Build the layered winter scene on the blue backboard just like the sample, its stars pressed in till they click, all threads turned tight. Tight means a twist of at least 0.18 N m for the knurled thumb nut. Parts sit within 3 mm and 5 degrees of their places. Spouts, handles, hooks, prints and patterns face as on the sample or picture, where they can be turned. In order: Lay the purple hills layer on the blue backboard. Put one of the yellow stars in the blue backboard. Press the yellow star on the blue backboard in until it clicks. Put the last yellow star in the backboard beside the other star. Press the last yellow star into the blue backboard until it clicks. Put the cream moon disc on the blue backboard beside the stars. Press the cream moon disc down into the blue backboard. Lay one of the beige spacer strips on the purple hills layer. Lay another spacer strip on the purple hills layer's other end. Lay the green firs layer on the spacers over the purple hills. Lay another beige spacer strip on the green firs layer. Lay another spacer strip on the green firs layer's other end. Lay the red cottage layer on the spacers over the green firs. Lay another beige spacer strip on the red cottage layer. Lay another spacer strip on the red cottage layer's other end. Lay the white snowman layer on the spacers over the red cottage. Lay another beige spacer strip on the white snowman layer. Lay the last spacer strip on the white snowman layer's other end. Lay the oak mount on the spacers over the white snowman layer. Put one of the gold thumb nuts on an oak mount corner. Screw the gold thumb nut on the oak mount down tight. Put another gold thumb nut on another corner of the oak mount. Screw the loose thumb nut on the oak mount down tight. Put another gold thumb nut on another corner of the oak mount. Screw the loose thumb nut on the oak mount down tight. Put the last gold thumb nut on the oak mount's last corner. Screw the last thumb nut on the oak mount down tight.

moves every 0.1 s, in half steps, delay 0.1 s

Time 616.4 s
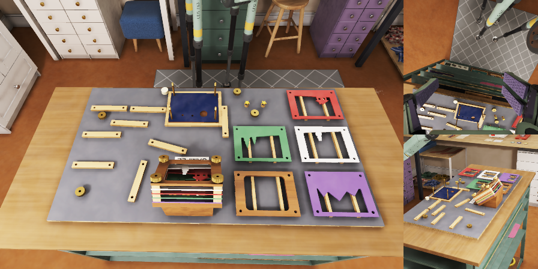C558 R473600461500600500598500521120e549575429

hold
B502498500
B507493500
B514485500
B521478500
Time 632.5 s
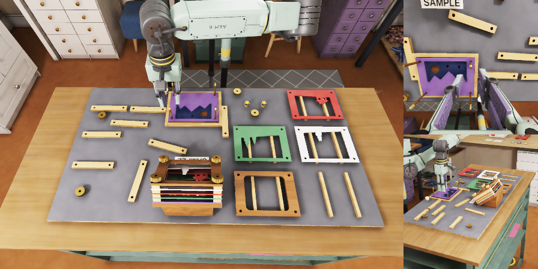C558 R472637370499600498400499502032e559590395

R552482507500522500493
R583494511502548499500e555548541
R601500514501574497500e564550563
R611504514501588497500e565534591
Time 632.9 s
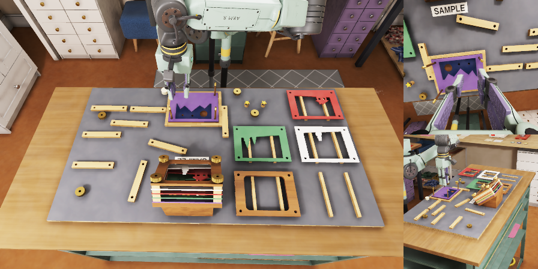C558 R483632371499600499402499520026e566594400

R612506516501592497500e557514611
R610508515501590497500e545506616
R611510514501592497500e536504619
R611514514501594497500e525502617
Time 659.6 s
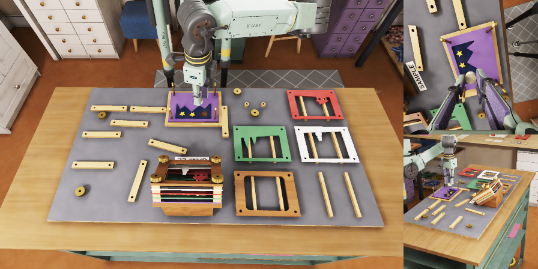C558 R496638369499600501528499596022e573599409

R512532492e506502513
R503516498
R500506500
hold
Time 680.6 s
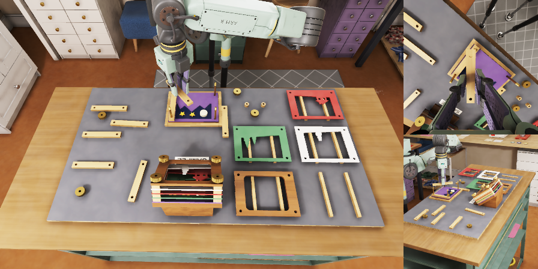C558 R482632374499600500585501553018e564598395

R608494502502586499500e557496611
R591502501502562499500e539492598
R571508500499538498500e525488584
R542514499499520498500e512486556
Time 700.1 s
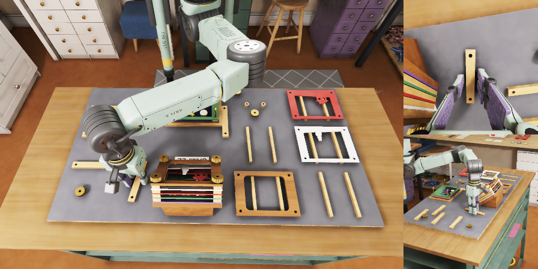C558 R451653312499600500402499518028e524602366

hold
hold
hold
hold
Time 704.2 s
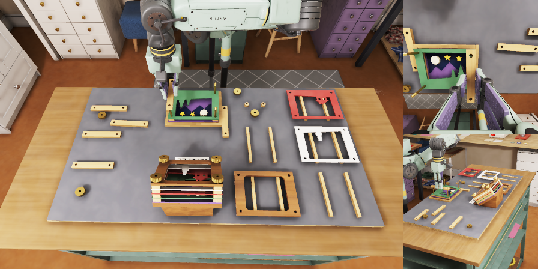C558 R473636375499600500400499502018e560588397

R500510500
R500512500
R500512500
R500510500
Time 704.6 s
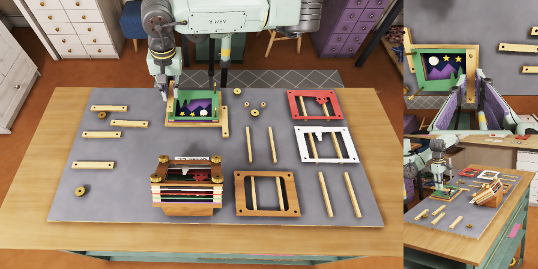C558 R473638375499600500400499502018e560589396

R500510500
R500510500
R500510500
R500510500
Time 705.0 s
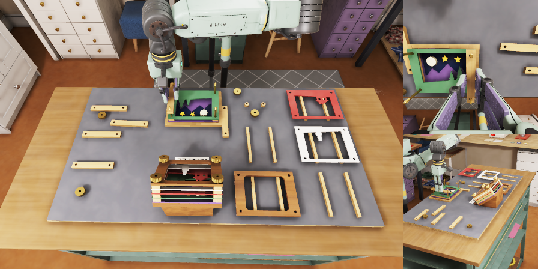C558 R473640375499600500400499502018e561590396

R500510500
R500510500
R500512500
R500512500
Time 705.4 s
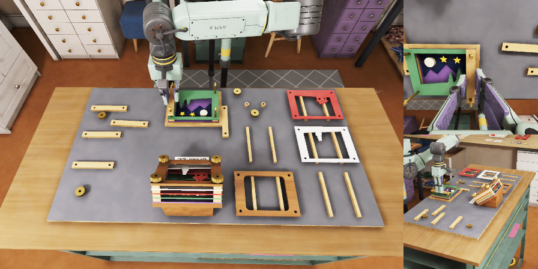C558 R473642375499600500400499502018e561591396

R500510500
R500510500
R500510500
R500510500
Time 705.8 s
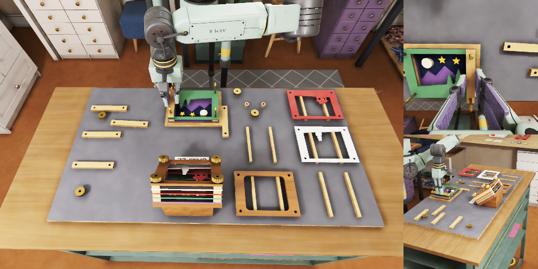C558 R473645375499600500400499502018e561591396

R500510500
R500508500
hold
hold
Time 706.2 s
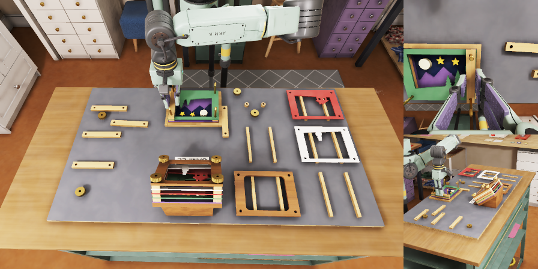C558 R473647375499600500400499502018e561592395

R500500500500500500510
R500500500500500500507
hold
hold
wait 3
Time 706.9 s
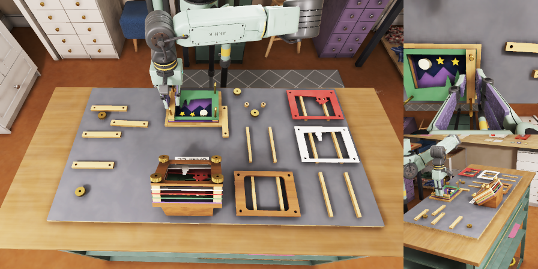C558 R473647375499600500400499502023e561592395

hold
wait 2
R500488500
R497474499500504500500
R484464494500520500500e483498480
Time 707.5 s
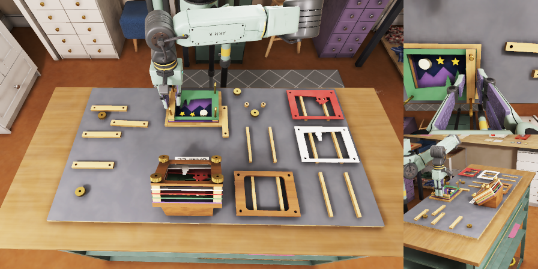C558 R473646375499600500400499502025e561592395

R470462486500540500503e468504461
R455474479500560500500e456512445
R446488475499576498500e446522435
R441498474499586498500
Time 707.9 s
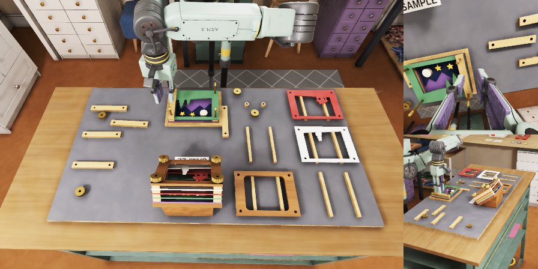C558 R467639373499600500404499529028e555592389

R443504474500584500500
R442506473500586500500
R441510474498586501500
R441512474498586501500e445504466
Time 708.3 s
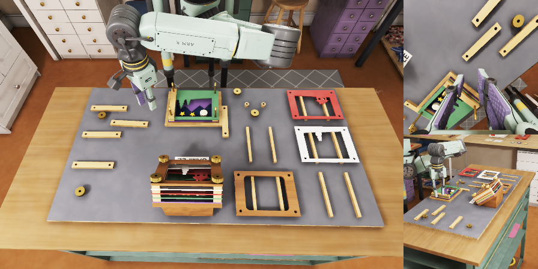C558 R455639367500600500439500579028e542599375

R442512473500584500500e447498472
R446514475498570501500e448512471
R451522479498554501500e456526471
R470522486498530501500
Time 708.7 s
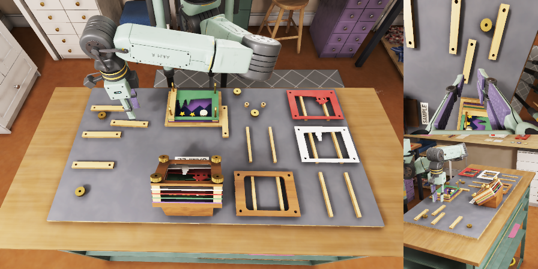C558 R442642362500600501494499600028e530601368

R487520494500512500500
hold
hold
hold
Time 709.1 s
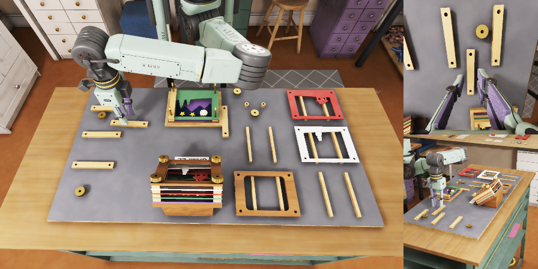C558 R438646360500600501508499600028e526604365

hold
hold
R500510500
R500518500
R500528500
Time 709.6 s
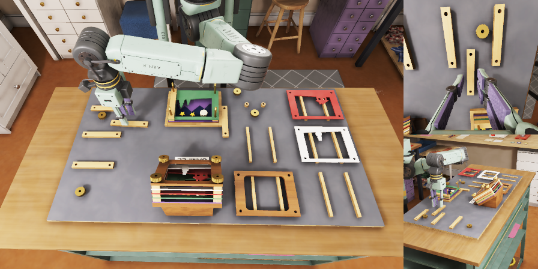C558 R438647360500600500507500600028e526605365

R500532500
R500528500
R500516500
R501508502
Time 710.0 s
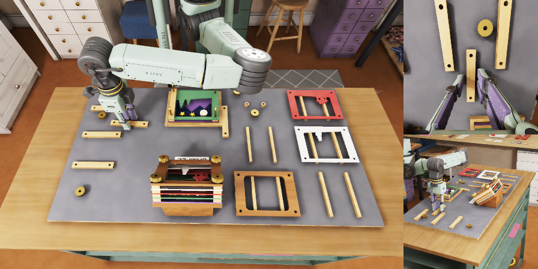C558 R438653360500600500507500600028e527607365

hold
hold
R500500500500500500484
hold
hold
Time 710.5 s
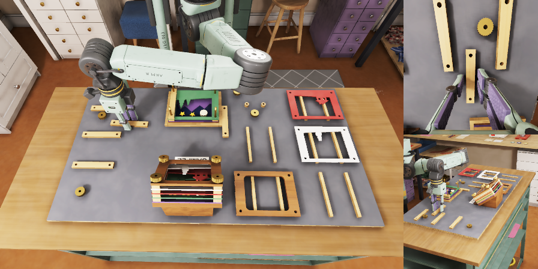C558 R438653360500600500507500600027e527608365

hold
hold
hold
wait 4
R502486499500502500500
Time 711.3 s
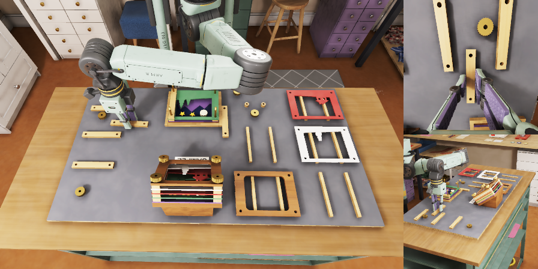C558 R438653360500600500507500600018e527608365

R504466500500506500500
R514438503500520500500e512450519
R528418506500536500500e522444526
R554416510500550500500e541464531
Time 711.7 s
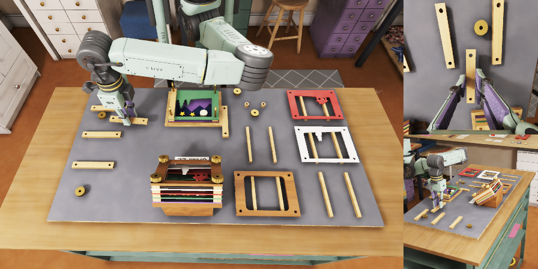C558 R439646361500600500514500599018e528603367

R577430517500562500500e562474541
R598450520500568500500e582488550
R609468525502570499500e593492564
R612482526501568497500e595494575
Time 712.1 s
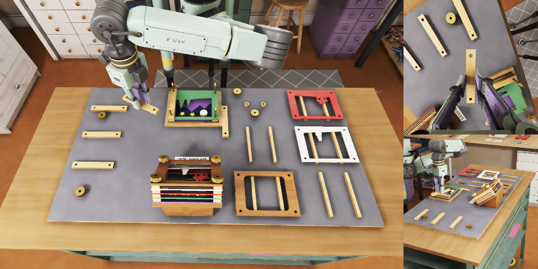C558 R455631363499600499554501584018e541597375

R615488524501570497500e593498583
R613490525501568497500e585502588
R616492526502570499500e583500604
R613494525502568499500e574500609
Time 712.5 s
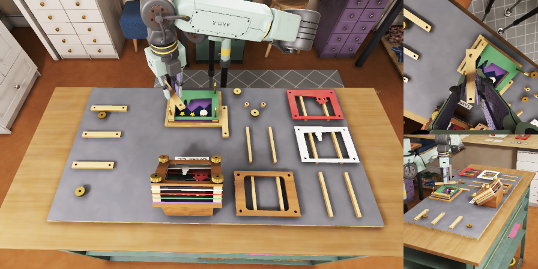C558 R479628368500600499588501547018e561597392

R610500524501564497500e564502611
R599514522501550497500e552504607
R575528516500532500500e538506592
R544532510500516500500e522500564
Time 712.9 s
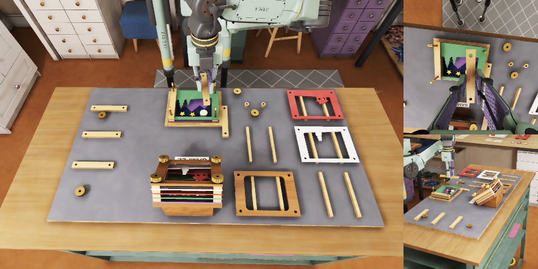C558 R501628373500600499600500505018e575598415

R517528504e506494532
R504518500501502497500e500492512
hold
R500500500500500500500
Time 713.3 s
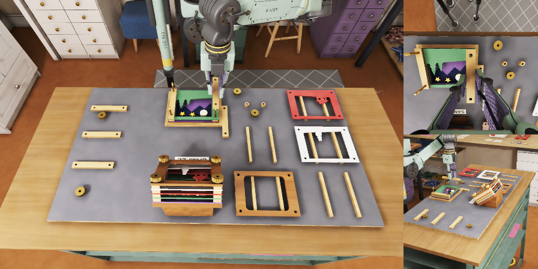C558 R507634374500600500600500497018e578597424

hold
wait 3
R500502500
R500504500
R500506500
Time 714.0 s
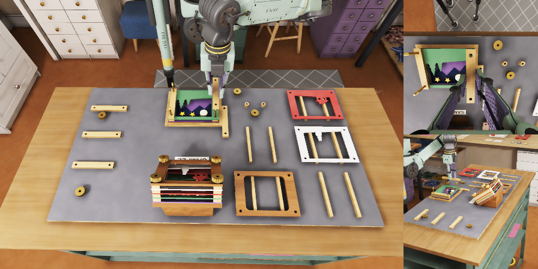C558 R507634374500600500600500497018e578597424

R500508500
R500510500
R500512500
R500512500
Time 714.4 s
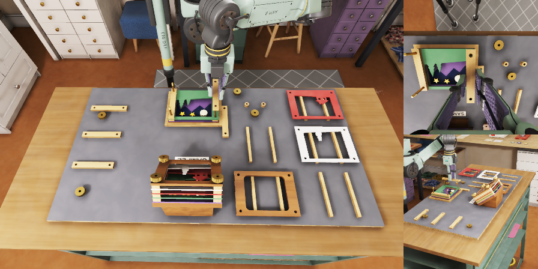C558 R507636374500600500600500497018e579598424

R500510500
R500510500
R500510500
R500510500
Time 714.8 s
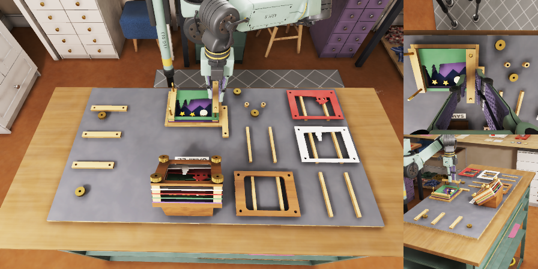C558 R507638374500600500600500497018e579599424

R500510500
R500510500
R500510500
R500512500
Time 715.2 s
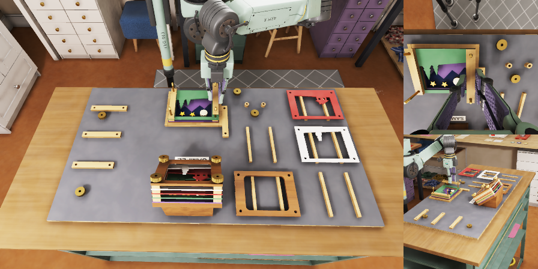C558 R507640374500600500600500497018e580600424

R500512500
R500510500
R500510500
R500510500
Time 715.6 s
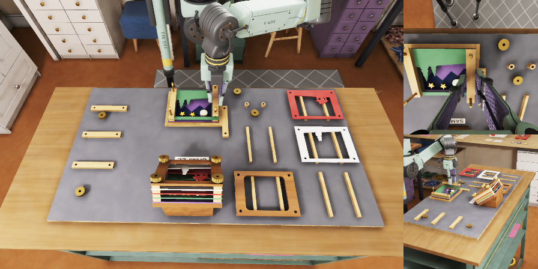C558 R507643374500600500600500497018e580602424

R500512500
R500512500
R500510500
R500510500
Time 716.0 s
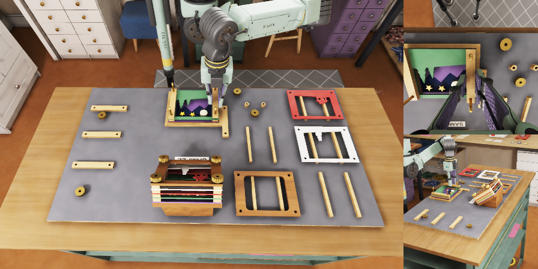C558 R507645374500600500600500497018e580603424

R500510500
R500508500
hold
hold
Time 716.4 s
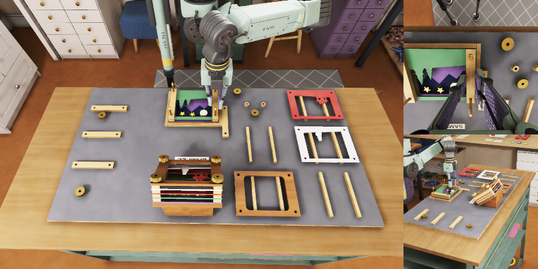C558 R507647374500600500600500497018e581604424

R500500500500500500510
R500500500500500500507
hold
hold
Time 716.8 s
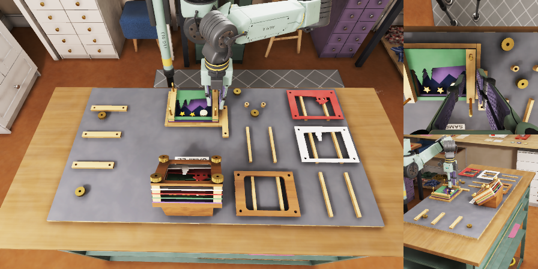C558 R507647374500600500600500497025e581604424

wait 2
R503488501500496500500
R506472501500490500500
R520456501500466500500
R536450501500442500503e496452553
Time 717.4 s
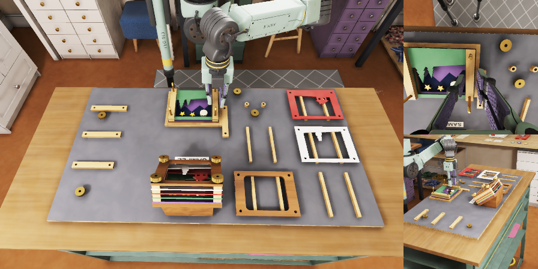C558 R508644374500600500600500501025e580602425

R550456501500422500500
R554472503500414500500
R559484503500412500500
R562492503500410500500e491468572
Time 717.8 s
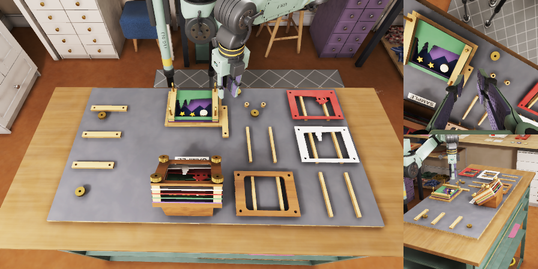C558 R517636375500600500586500551028e580593437

R564496504500410500500e499492558
R564500504500410500500e501504547
R563502502500410500500e501506542
R563504502500410500500e500506538
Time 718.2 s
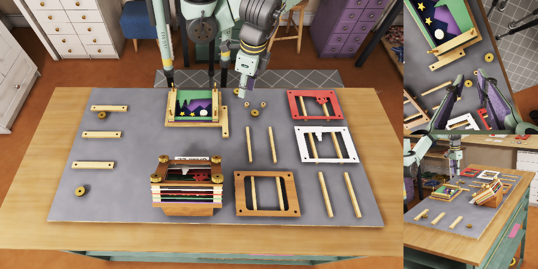C558 R530634375500600500537500593028e579591450

R563504502500410500500e498500537
R562504503500410500500e502512529
R562502503500410500500e497504528
R562504503500412500500e492494529
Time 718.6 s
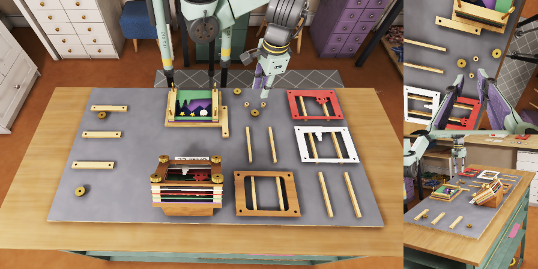C558 R544635376499600500472500596028e579592457

R564504504502410499500e498504523
R564506504502408499500e497502518
R563510502499410498500e491490523
R562514503499414498500e499506517
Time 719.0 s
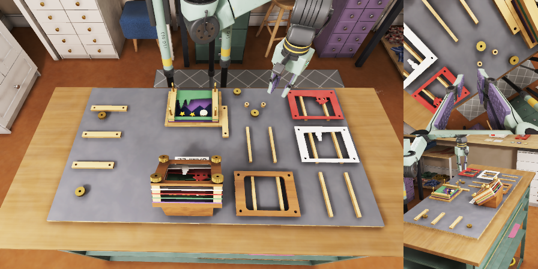C558 R557636376499600500419499558028e579593462

R557526504500426500500e508524512
R553536502500442500500
R534534502501468497500
R513528501
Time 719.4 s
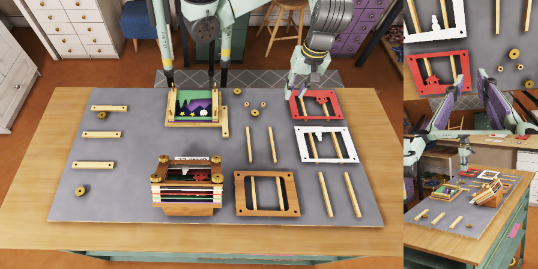C558 R570641377499600500400499507028e579595466

R502516499500500500500
hold
R500500500500500500500
hold
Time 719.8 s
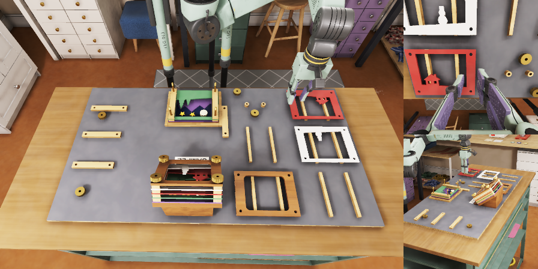C558 R572645377499600500400499503028e579596466

hold
R500508500
R500516500
R500526500
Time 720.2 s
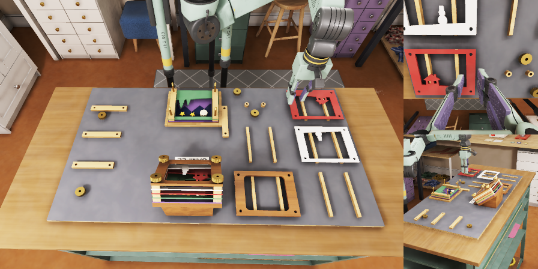C558 R572646377500600500400500503028e579596466

R500532500
R500526500
R500518500
R500508500
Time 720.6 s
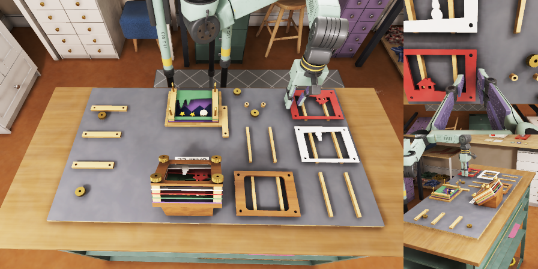C558 R572652377499600500400499503028e580599466

hold
hold
R500500500500500500488
hold
hold
